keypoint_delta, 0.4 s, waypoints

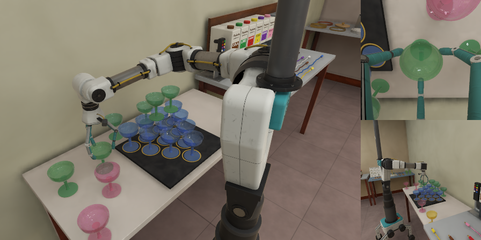R -331 663 789, 0 100 0, -95 0 -30, 86, tips 0 -49 199, 43 25 199, -43 24 200. Base. Camera 771, 0 55 84, 100 0 0

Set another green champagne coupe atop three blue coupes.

R503443503487501496515501505t500503500i494496500m505498499 B500500500
